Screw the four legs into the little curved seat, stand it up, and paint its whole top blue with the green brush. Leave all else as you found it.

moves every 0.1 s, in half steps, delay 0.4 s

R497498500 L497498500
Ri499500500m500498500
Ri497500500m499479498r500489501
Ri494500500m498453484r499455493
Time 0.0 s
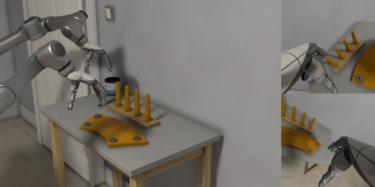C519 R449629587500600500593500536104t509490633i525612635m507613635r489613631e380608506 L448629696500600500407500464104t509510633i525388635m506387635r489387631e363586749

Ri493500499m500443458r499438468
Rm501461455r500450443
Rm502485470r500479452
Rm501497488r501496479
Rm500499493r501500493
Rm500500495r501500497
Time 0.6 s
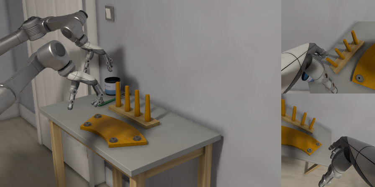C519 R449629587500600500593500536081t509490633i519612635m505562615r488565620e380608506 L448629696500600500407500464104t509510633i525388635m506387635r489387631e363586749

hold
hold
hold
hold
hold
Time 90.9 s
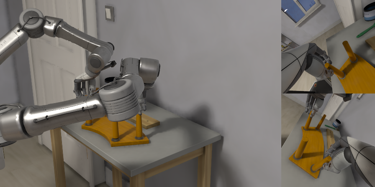C519 R497650620500600500477500597016t516536635i525570636m506567635r489562632e483597511 L440650657500600500576500435016t516464634i525431635m507433636r489436631e385566664

R494498498501598498500t503527488i498484494m499490496 L496498499500598500500t503472488i498518493m500509496e456470515
R493498500501602498500t503530486i497481493m499489495 L496498499500602500500t503469485i497520492m500510496
R493498502501606498500t504533484i496480492m499488495 L494498501498604499500t503467484i497521491
R495498504501610498500t503532484i496479492 L494498501498608499500t503468484m500511495e427488553
R495498504498612499500t503532484 L494498501498610499500t503468484i498522491
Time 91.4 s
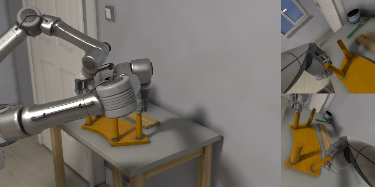C519 R497650620500600499519501598012t517539633i526567635m507566635r489562632e481592508 L439650657500600500542500409012t517462634i525433635m506434635r489439631e379561666

R495498504498612499500t503532484 L494498501500610500500t503468484
R496498505498612499500t503532485e491480611 L496498502498610499500t503468484e409530577
R496498505498610499500t503532485 L496498502498610499500t503468484
R495498504498608499500t503532485 L496498502498606499500t503468484
R495498504498602499500t502528487i497482493m500490495e471476608 L496498502498600499500t502473488i497519493m500509496
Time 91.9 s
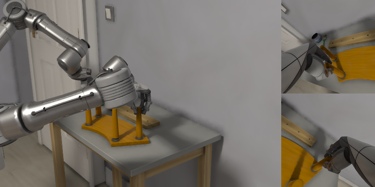C519 R496650620500600500586500551011t517540633i525568635m505565635r489562632e481589517 L439650657500600500460500408011t517461633i525433635m506434635r489439631e365558676

R496498502497572500500t501512496i498492498m500496499e470470580 L499498502498570499500t500489496i498508497m501504498
R496498499497534500500t500499500i500501500m500499500 L498498499497534498500t500501500i500501499m501499500
Ri500502500m500498499r500501500 L499498494t500502500i500501499m501498500r500499500
R498498496t500498500m500498499r500502500 Lm500497500r500498500
Ri499501500m500499499r500502500 Lt500501500i499501500m500497500r500498500
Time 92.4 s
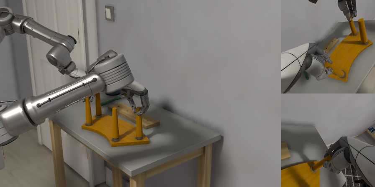C519 R496650621500600501592500460011t517540633i526566635m505566635r489562632e477584542 L438650658499600502402500479010t517460633i526432635m506435635r489439631e344569694

Rt500498500i500503500m500501499r500503500 Lt500502500i499499500m500497500r500497500
Rt499493500i500507500m501505499r500507500 Lt499507500i499494500m500493500r500493500
Rt498489501i500510500m501509500r500511500 Lt498511501i499490500m500492501r500489500
R498490499i499506500m501508500r500510500e496494505 L498490499t499508501i499493500r500490500
R498480499i500501500m501502500e489482504 L498480499i500499500m500498500
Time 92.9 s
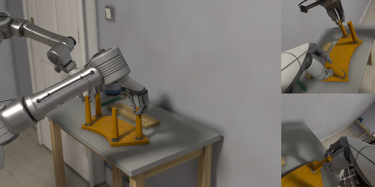C519 R496650621500600500585500447015t516537633i525569635m505569636r489563632e475582547 L438650658501600500400501493016t516463633i526431635m506433635r489437631e341572697

R498464499i500498500e482466504 L498464499i500502500
R497452498t500501500i500499500m500499500r500499500e482466501 L498452499t500499500i500501500m500501500r500501500
R490448497500498500500i500497500m500497500e485470496 L502448507500496500500i500503500m500502500
R479454494500494500500t500505499i500498500m500499500 L507452518500492500500t500495500i500502500m500501500
R456464492500484500500t500501500i500499500 L515464539499484502500t500500501i500500501
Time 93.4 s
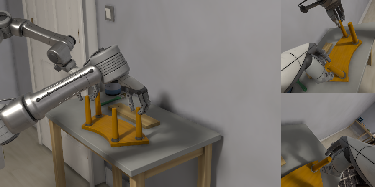C519 R496648621500600499585500447035t515527634i525578635m506578635r489576632e474580547 L438648658501600500400501493034t515473634i525422635m506424635r489425631e340572697

R434478488500478500500t500499500i500499500m500499500 L522480560499476502500t500501500i500501500
R418490486500472500500 L526494575500472500500m500501500e514500495
R414500485499470502500t500499500 L530500580502470501500
R425502486499474502500 L525500569502474501500
R444500491499478502500 L519500552503476500500
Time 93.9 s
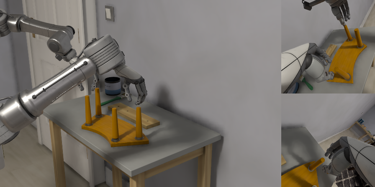C519 R491638620500600500587500451029t515529634i525575635m507575635r489575632e470572545 L440637662500600500401500488030t515471634i525425636m506426635r489425631e337570696

R468500493500454503500e508502466 L509502527501456498500
R486500495500418503500e523516427 L504500505501424498500
R499500492500396503500e532534401 L503496492503404500500
R503500490502390501500 L504494491504398501500
R502500494502388501500 L502498497503398502500
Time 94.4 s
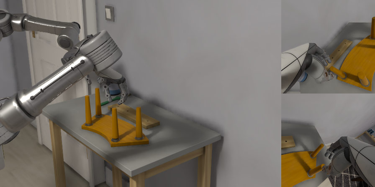C519 R473637618501600499596499472030t515527634i525574635m506574635r489575632e469568540 L446637680499600499406499465030t515473634i525426635m506427635r489425631e340570695

R501498498502388501500e519546399 L501500498502398501500e595480431
R501498498502388501500 L500500500502398501500
R502496497502388501500 L500498497502398501500
R504498498503390502500 L500498497502400501500
R504496501503394502500e514538488 L500500500500400503500
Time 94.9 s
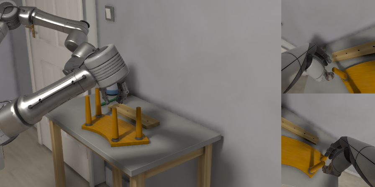C519 R471637617500600498584501554030t515528634i525574635m507574635r489575632e475576518 L448637681500600499458499409030t515473634i525426635m506427635r489425631e356559681

R502496501503424502500 L499500502500400503500
R499496502503462502500 L499500502500402503500
L497500498502428501500e549542485
L497500498500466500500
L496498499500492500500
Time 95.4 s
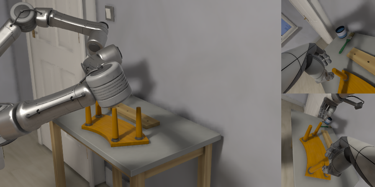C519 R472637616501600499495501600030t515528634i525574635m507574635r489575632e478586504 L448637681500600499553499415030t515473634i525426635m506427635r489425631e380564668

R497498500
Rr500499500 L497500500
R499510502t500503500i500498500 L498508499t500497500i500501500m500501500r500501500
R497522500t500499500i499500500 L497520498t500500501i500500501m501500500r500500501
R497536498t500499500i499500500 L497536498t500500501i500501500r500501500
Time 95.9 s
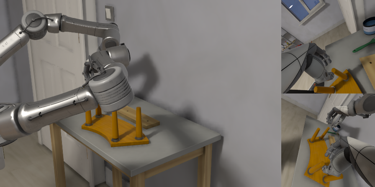C519 R472637616500600500486500599030t515528634i525574635m507574635r489575632e478586504 L448637681500600500582500443030t515473634i525426635m506427635r489425631e386568666

R497546498t500500501i500499500r500499500 L497548498t500499500m500501500
R497546498t501505500i501496500m500496500r500495500 L498548499t501495499i500505499m499504500r500504500
R498540499i501495500r500495500 L498538499t501493499i500505500m500505500r500505500
R498524499t501506500i500495500m500496500r500494500 L496522499t501495500m500505500r500505500
Ri500495500m500496500r500495500 L496508499t501497500i500504500m500505500r500505500
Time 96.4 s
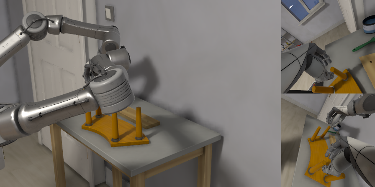C519 R472642616499600500487500599030t515527634i524573635m507574635r489574631e479589503 L448642680500600500582500443029t515472635i525427636m507427635r489426631e387571667

R496498499500500497500t501504500i500495500m500496500r500494500 Lt500497500i500505500m500505500r500505500
Rt501505500i499500500m500495500r500495500 Lt501496500i499500500m500505500r500505500
Rt501505500m500500501 Lt500498499i500502499m500500499r500505500
R497500500500502500500t501507498i499494498m500499499 Lt501490497i499506498m500502499
R497500500500528500500t501513495i499489497m500496498 L497498500501528498500t501485495i499509497m500504498
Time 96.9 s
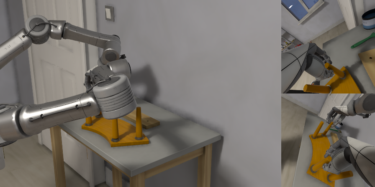C519 R472650616499600500487500599018t516534635i525567636m506569635r489566632e480592503 L448649680500600500582500443017t516466634i525432635m507433635r489433631e388573668

R497500500500566500500t501514495i499488497 L497498500501566498500t501486495i499509497e473466499
R496498499500594500500t501515495m500496498 L494498501500594500500t501486496i499510497m500505498r500501500
R494498501501606498500t501517494i498488496m500495498 L494498501500604500500t501484495i499511497
R495498504501608498500t501518493i498486495m500494497 L494498501500608500500t501482494m499506498
R496498505500610497500t501519493 L494498501500610500500t502480493i498512496e425472543
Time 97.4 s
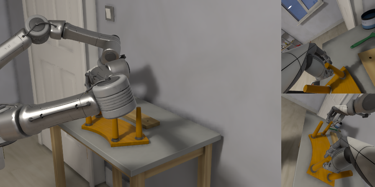C519 R472650616500600499493501600013t516537634i525566636m507567635r489562632e480591503 L448650680500600500579500438013t516464634i525433635m507435635r489439631e387573668

R498498503498610499500t501519493 L496498502500610500500t502480493
R498498503498610499500t501520493e491470614 L495498504498610499500t502480493i497513496
R498498503498610499500t501520493 L496498502498608499500t502480493m500506497
R498498503497610498500t501520493e475468616 L496498502498608499500t501480493e411534571
R498498503497608498500t501520493e455442612 L498500503498606499500t501480493
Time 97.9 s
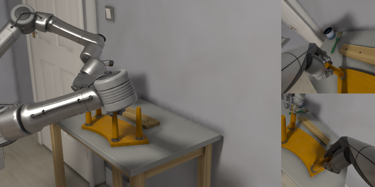C519 R472650616499600500573501568012t516537634i526565636m507566635r489561632e481589513 L448650680499600500500500400012t516463634i526434635m506436635r489440631e371562674

R499498502497604498500t501520493e431412604 L496500502498604499500t501480493
R499498502498588499500t501512496i498493498m500497499e428414586 L498498503498586499500t501488496i499508497m500504498
R498498499500550500500t500502500i500499500m500499500 L498498503498548499500t500498500i500502500m500501500
Rt500499500i501500500m500501500r500501500 L500498500498516499500t500501500i500499500m500499500r500499500
Ri500500499 L501498496
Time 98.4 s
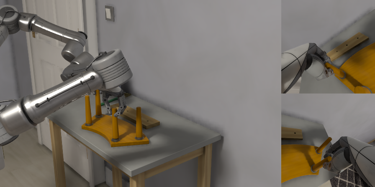C519 R472650617499600500598501478012t516537634i526565635m507566634r489561632e476580540 L448650681499600501418500443012t516463634i525434636m506436635r489440631e350567691

R498498496500486500500t500500499i500501500m500501500r500502500 L499500494498484499500t500501500i500499500m500499500r500498500
R497498498500450500500t500500499m500502500r500502500 L498498493498448499500i500499500m500499500r500498500
R496496495500418500500t499497500i500504500m500504500r500504500e523506437 L500496493500416500500t499504500i500496500m500496500r500496500
R500496490500398500500t499494500i499506499m500507500r500508500 L503494492502398501500t499506499i499494499m500492499r500491500
R500498493500392500500r500509500 L501496496502392501500t499505500i500496499m501493499r500490500
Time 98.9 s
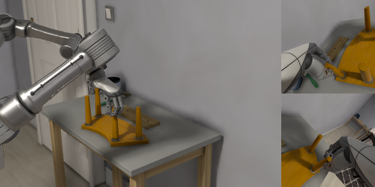C519 R472650617500600501582500442016t516535635i526566636m507567635r489562632e466568550 L448649681500600501402500479016t516465634i525432636m506435635r489439631e342575698

R500500497502390501500i499502500m500502500e533536390 L501498498502388501500i500499500m501497500e598470424
R500500497502390501500m500499500 L503498500502388501500
R501498496502390501500m500498500e519540389 L501498498502390501500i500501500
R501498496502390501500 L501498498502390501500m500501500
R500498497503390502500 L500498500502390501500
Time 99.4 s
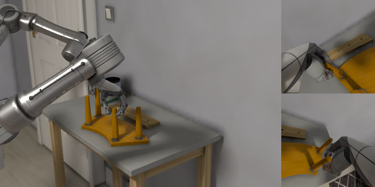C519 R471649616500600499600500507027t515530634i525573635m507574635r489571632e472571533 L448649680500600499438499422028t515470634i524426635m506427635r489430631e355563686

R501498498503392502500t500501500i500498500m500499500r500497500e499516442 L500500500502390501500t500497500i500502500m500501500r500502500e583542460
R503496500504400501500t501503500i500495500m500496500r500494500 L500500500502398501500t501495500i500505500m500504500r500505500
R504496501503410500500i500498500 L499500502499406502500t501495500i500505500m500504500r500505500
R500496503502434501500t500503501i500501500m500496501r500494500 L497500500499434502500t501495500i500505500m500504500r500505500
R496496502502468501500t500503500m500502500r500494500e509518504 L497500500500468500500t501496500i500499500m500505500r500505500
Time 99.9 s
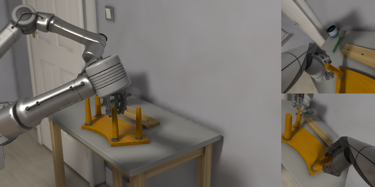C519 R471650616500600498550502586027t515529634i525573635m507573635r489574632e476580508 L448649680501600500529500404028t515471634i525427635m507427635r489427631e377564671

R496496499502492501500t501504500r500494500 Lt501496500i500499500m500499500r500505500
Rt501505500 Lt501496500m500499500r500504500
Lt500495498i500505499m500503499
Rt501504500 Lt501489496i499510497m500505498
Rt500502499i500497499m500499500r500505500 Lt501487495i498511497m500506498
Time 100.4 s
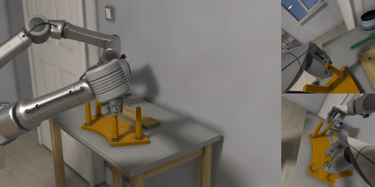C519 R472649616500600500487500599021t516534634i525572636m507570635r489564632e476582504 L449649681500600501582500443016t516464634i525431636m507432636r489435632e388573667

Rt501508497i499493498m500497499 L496498499t501487496
Rt501515495i499490498m499495499 Lt501488496
Rt502519493i499488497m499495498 Lt501488496
Rt501518493 Lt501487496m500504499
Rt501518493m500496499r500499500 Lt501486495i499510497
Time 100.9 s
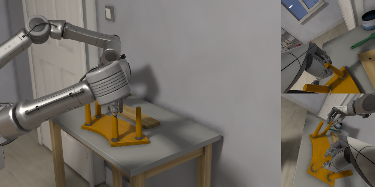C519 R472649616500600500487500599017t517538634i525572635m507572635r489562632e476582504 L449649680500600501582500443013t517462634i525433635m507432635r489438632e388573667

R497496500500508500500t501518493 L496498499500508500500t501483494i499512496m500505498
R496498499500536500500t501518493 L496498499500538500500t501481493i498513496m500506498
R493498500498568499500t501518493i498488496 L494498498500568500500t500488496i498509497m500504499
R490498500498590499500t501518493e508510513 L494498498500588500500t500486495i498510497m500505498e457458510
R492498501500602500500t501518493 L494498498500600500500t501484494i499512496
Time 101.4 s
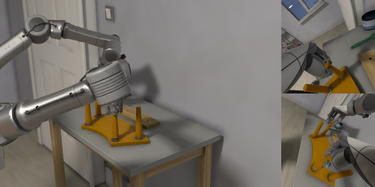C519 R472650616500600500487500599012t517540633i526569635m506568634r489566632e476582504 L449649680500600501582500443013t517462634i525433636m507433635r489438632e388573668

R493498502501608498500t501518493 L494498498500608500500t501481493i499513496m500505498
R494498505501610498500t501518493 L493498500500610500500t501482493
R494498505498610499500t501518493e492468607 L493498502500610500500t501482493m499506498e417486553
R494498505498610499500t501518494e481460621 L493498502500610500500t501482494
R495498506497610498500t501518494e474462623 L493498502497610500500t501482493m500506498
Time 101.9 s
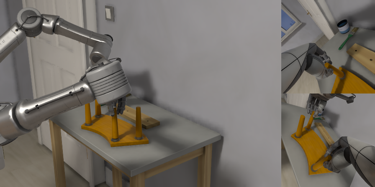C519 R472650615499600500545501589012t517541633i526569635m506568634r489565632e477582506 L448649680500600501537501407013t517462634i525433635m507433635r489438632e379564670

R496498505497610500500t501518493e463460622 L495498504497608500500t501482494
R496498505497608500500t501518493 L496498502498606499500t501482494
R498498503496602499500t501518493e461476601 L496500502498604499500t501482494
R498498503496582499500t500510496i499493498m500498499e462478579 L498498503498584499500t500490497i499507498m500503499
R497498500498546499500t500501500i500499500m500499500 L498498503497544498500t500499500i500501500m500501500
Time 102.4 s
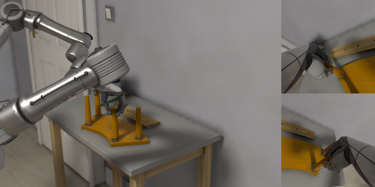C519 R471650616499600501599500514012t517541634i526569635m506568634r489565632e474575530 L447649680499600501444500417012t517461634i526433636m506433635r489438632e357562683

Rt500499500i500501500m500501500r500501500 Lt500501500i500499500m500499500r500499500
Rt500499500
Rm500501500r500502500 Lt500501499i500499499m500499499r500498500
R502498497t500499500i500501500m500501500r500502500 L501498498i500499500m500499500r500498500
R504498495499482502500t499496500i500504500m500504500r500505500 L502498497499482502500t499504500i500496500m500495500r500495500
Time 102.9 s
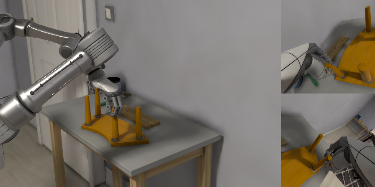C519 R471650618500600501582500442013t517540634i526570635m506569635r489565632e466568550 L447649681500600501402500478014t516462634i526433636m507433636r489438632e342575698

R504498495499446502500t498490500i499505500m500504500r500507500 L501498496499446502500t499507500i499495500m500494500r500492500
R500496493500414500500i499503500r500505500 L502498494500414500500i499497500m500497500r500492500e562434439
R499496492501396498500t499495500i499500500m500500501e532516411 L503496492503398500500t499504500
R499498494503392500500i500498500 L502496494504392501500m500501500
R500500497502390501500i500497500e533534390 L501496498503388502500i500501500m500501500
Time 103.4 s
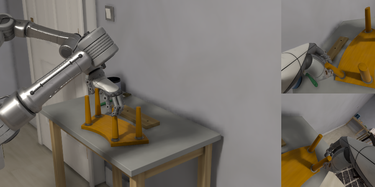C519 R471649617500600500584500445019t516537634i526573635m506571635r489568632e466568550 L447649681500600499403500475019t516465634i526430636m506430635r489435631e342574698

R500500497502390501500 L502498501502388501500
R500498497502390501500 L502498501502390501500
R499498494502390501500e512538401 L501498498502390501500e594520443
R501498496502390501500 L501500498500390503500
R501498498502392501500t500502500i500498500m500497500r500497500 L500500500500392503500t500499501i500503500m500502500r500503500
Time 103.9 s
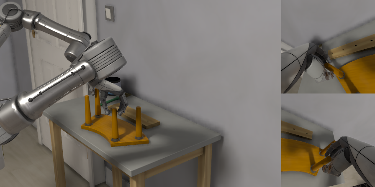C519 R471649617500600499593500537028t515529634i525573635m506573636r489573632e475574522 L448649680500600499465499406028t515471634i525427636m506427635r489427632e365560678

R502496501502400501500t501504500i500496500m500494500r500494500 L499500502500400503500t501496501i500506500m500505500r500506500
R502496501504410501500t501504500i500495500 L499500502502408501500i500506500m500505500
R499496502504436501500t501504500i499500500m500494499r500494500 L497500500502436501500t501494500i500506500m500505500r500506500
R497496500502470501500t501504500i500501500m500500499r500494500 L497500498500470500500t501494500i499500500m500500499r500506500
Rr500494500 Lt501494500m500499500r500505500
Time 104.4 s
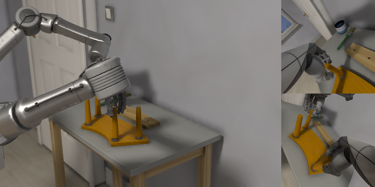C519 R472650616500600498532502595027t515529634i525572635m506572636r489573632e476580506 L448649680501600499549499413027t515471634i525428636m506428635r489428632e381566669

Rt501503500i500501500 Lt500498499i499503499m500501499r500504500
Rt501504500 Lt501492497i499510498m500504499
Lt501484494i499514496m500507498
R498500499500510500500t500501500i500498500r500504500 L497498500500510500500t502480493i498516495m500507498
R497500500500542500500t501509497i500494498m500498499 L498498499500542500500t502481493e488480496
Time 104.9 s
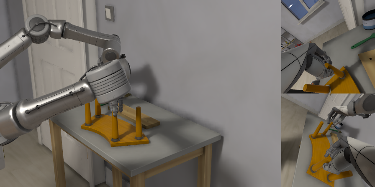C519 R472649616500600500487500599018t516535634i525571636m506568635r489563632e476581505 L448649681500600500583500444016t516463635i525432636m507431635r489437632e388573668

R496500499500572500500t501517494i499490497m500495498e498496503 L497498498500572500500t501484495i498512496
R493498500500590500500t502518493i499490497e509516512 L494498498498592499500t501485495m500505498
R493498502501602498500t501518493i498490497m500495498 L494498498498602499500t501483494i498513495
R494498505501608498500t501517494 L494498498500608500500t502481493i497514495m500506498
R494496505500610497500t501517494i498489497r500499500 L493498500500610500500t502480493e425474543
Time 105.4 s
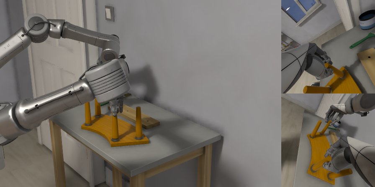C519 R472649616500600499499501600015t516538634i525569635m506568635r489564632e476580504 L448649681500600500575500434012t517462634i526434636m507433635r489440632e387571667

R496496505498610499500t501517494 L494498501498610499500t502481493
R496496505498610499500t501518494m500495499e483462615 L494498501498610499500t502481493
R498496503498610499500t501518493 L494498501500610497500t502481493
R498498503497610498500t501518493e461458618 L494498501500610497500t502480493e409536574
R498498503497608498500t501518493m500495498 L495498504498610499500t502481493
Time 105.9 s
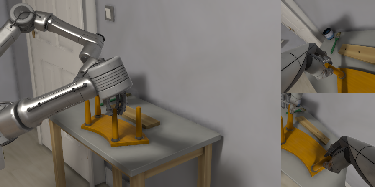C519 R471649616499600500582501557012t517540634i524569635m506567634r489564632e476578520 L448649680499600500488500401012t517462634i525434636m507433635r489440632e366560677

R499498502497606498500t501517494e457474603 L495500504498608499500t501482493
R500498500497580500500t500508497i500495498m500498499e464480573 L496498505500580497500t501491497i499507498m500503499
R498496499497540500500t500500499i500501500m500500501 L498498503500538497500t500501500i500499500m500499500e477546533
Rt500499500m500501500r500501500 L500498500r500499500
R500498493 Lm500499500
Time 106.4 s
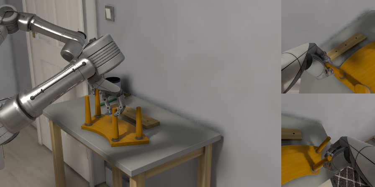C519 R471649617500600501594500466012t517540634i524569635m506567635r489564632e468569546 L447649680499600500412499453012t517462634i525434636m507433635r489440632e345570695

R501500496500474500500t500501500i500501500m500501500r500502500 L501500498499474502500t500500499i500499500m500499500r500498500
R500502497500436500500t500500499i500502500m500502500r500502500 L500500497499436502500t500501500m500498500r500498500
R500502493500406500500t499496500i500505500m500505500r500506500 L502498494500406500500t499505500i499495500m500495500r500494500
R500500490502392501500t499491500m500505500r500508500e535520404 L503496492503394500500t499508500i499494499m500495500r500490500e586440427
R499498494502388501500i500502500r500506500e534526393 L504496495504390501500t499506500m500497500r500490500e598454424
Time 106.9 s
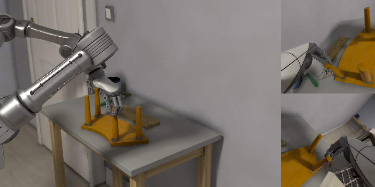C519 R471649617500600500582500442016t516536634i525570635m506568635r489565632e465567551 L447649681500600500403500478016t516464634i525433636m507432635r489439632e342576698

R498498496502388501500t499496500i500499500m501500500 L502496497503390502500i500499499m499500500r500494500
R498498496502390501500i500498500 L501498498503390502500i500501500m500501500
R500498497502390501500m500499500e518542390 L501500498503390502500e598508437
R500498497503390500500 L501498498502390501500
R500498497503390500500 L500498500502390501500
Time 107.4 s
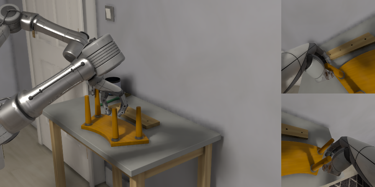C519 R471650617500600499599500514028t515530634i525575635m506573635r489573632e472570532 L447650681500600499445499417029t515471634i525426635m507426635r489429632e357563685

R501496498503394502500t500503500i500498500m500497500r500495500e496510452 L500500500500396503500t500497500i500503500m500503500r500504500
R502496501503404502500t501504500i500496500m500496500r500494500 L500502500500406503500t501495500i500505500m500505500r500506500
R502494501503416500500i500496500m500495500r500494500 L497500500500416500500i500505500m500505500r500506500
R497494500503444500500t500503500i500501500m500501500r500494500e511520506 L497500500500446500500t501496500i500505500m499500500r500506500
Rt500503501m500502500r500494500 Lt500497501i500499500m500499500r500506500
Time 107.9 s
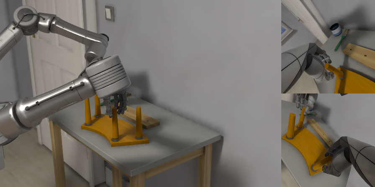C519 R471650616500600498545501589028t515528634i525573635m506572635r489574632e476579508 L448649681500600500537499407029t515472634i525427635m507427635r489426632e378565671

Rt500503500i500502500 Lt500497501i500498500r500505500
R497498500t501504500 L497498498500500500500t501496500i500499500
Rt501505500 Lt500497499i500502499m500502499r500499500
Lt501492497i499506498m500503498
Rt500501500i500498500m500499500r500504500 Lt501486495i499510497m500505498
